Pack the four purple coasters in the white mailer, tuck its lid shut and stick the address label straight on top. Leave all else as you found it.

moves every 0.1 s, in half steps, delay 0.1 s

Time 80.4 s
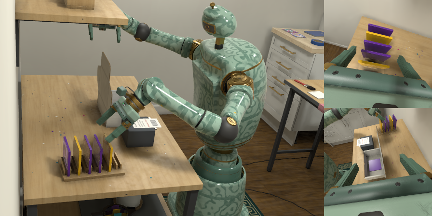C525 R454631683520557420404494472110e492640763 L469673553433569473463500593110e574661557

L484544491
L489546495
L496542499
L502530501
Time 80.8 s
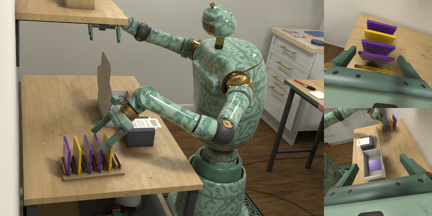C525 R454632683520557420404494472110e492640763 L466682552433570474463500593110e573665558

L502520501
hold
hold
L503500500500500500476
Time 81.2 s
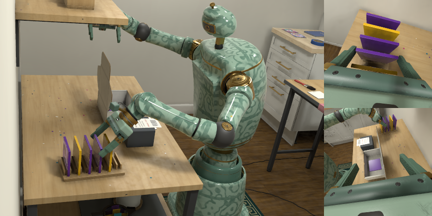C525 R454631683520557420404494472110e492640763 L466686552433569473463500593110e574666558

hold
L502502501
hold
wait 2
L502488501
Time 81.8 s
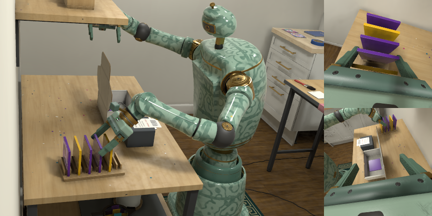C525 R454631683520557420404494472110e492640763 L466686552433569474463500593097e574666558

L502472501
L499446504
L496430512497504498500
L486426534489514492500
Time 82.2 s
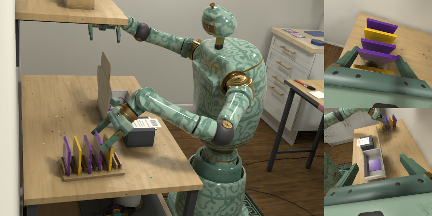C525 R454632683520557420404494472110e492640763 L466679552433570474464500593097e572663558

L477430560480524486500
L477442580473532483500
L484456592470538481500e458442521
L499468598469544478500e470440518
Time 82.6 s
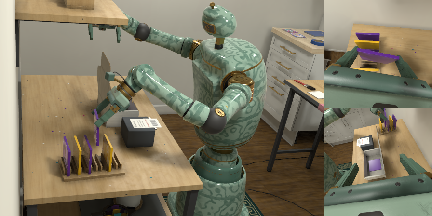C525 R454632683520557420404494472110e492640763 L461663567436573475485520597097e561650563

L514478601467548477500
L528488599466550476500
L541496598466552476500
L554504593466554476500
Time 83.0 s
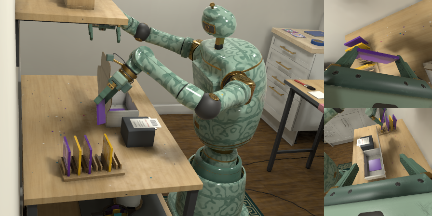C525 R454632683520557420404494471110e492640763 L465658589441577477525545586097e557641566

L563512587469554475500
L568518583470554476500
L571520580470554476500
L571522580470558476500
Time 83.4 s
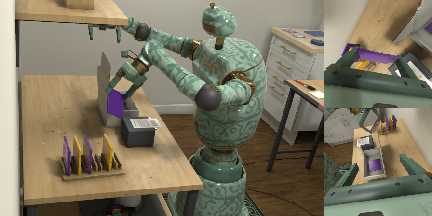C525 R454631683520557420404494471110e492640763 L477660605445581480560555559097e557636566

L569526582470562476500
L562528586469568475500
L549528589465574473500
L530524593467578471500
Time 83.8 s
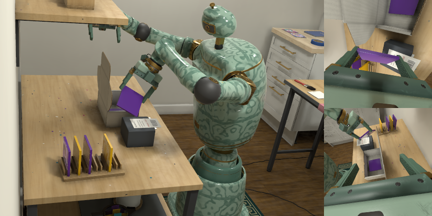C525 R454631683520557420404494471110e492640763 L493666626453587483588548501097e553628572

L513520593470580473500
L490520589471580475500
L473516586472582477500
L460516584473582479500e450488577
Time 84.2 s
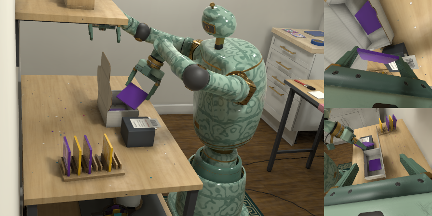C525 R454631683520557420404494472110e492640763 L494671645462592487576523439097e541623587

L454516575478580479500e455498573
L460512553484562484500
L473508530491542491500
L488506513497522498500
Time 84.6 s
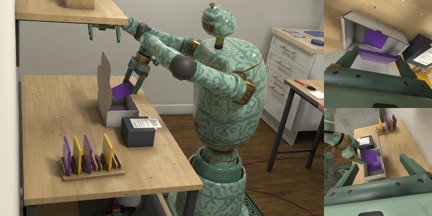C525 R454632683520557420404494472110e492640763 L486674659470595490540503408097e535622598

L497502505
hold
hold
hold
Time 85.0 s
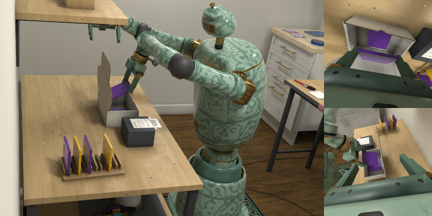C525 R454632683520557420404494472110e492640763 L484674661470595491530501405097e534623600

hold
hold
L503502500
hold
L501500498
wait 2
L496518499501500496500
L488538496503498490500
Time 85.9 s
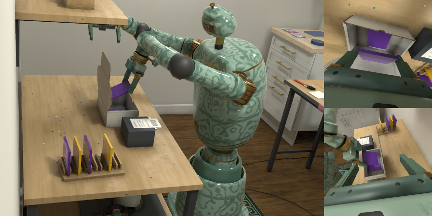C525 R454631683520557420404494472110e492640763 L484674660470595491531501405097e533624600

L480558493502498487500
L479572492502500487500
L486572495503500492500
L494566498
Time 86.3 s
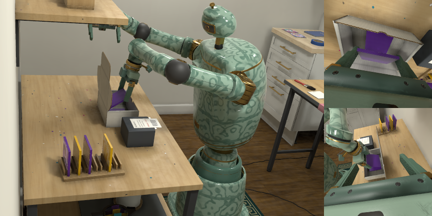C525 R454632683520557420404494472110e492640763 L480686659480598493531499405097e530630601

L506552502
L517542504
L521542505
L517542504
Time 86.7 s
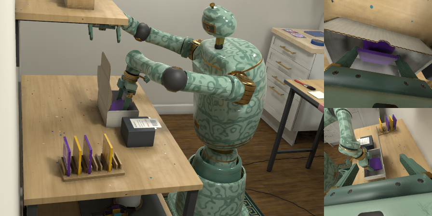C525 R454631683520557420404494472110e492640763 L480697659479597493531500405098e529637600

L510532503
L507522500501500496512
L504514501
hold
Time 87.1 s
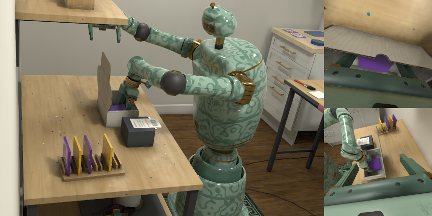C525 R454632683520557420404494472110e492640763 L482704660479598493532500405109e529640600

hold
hold
hold
hold
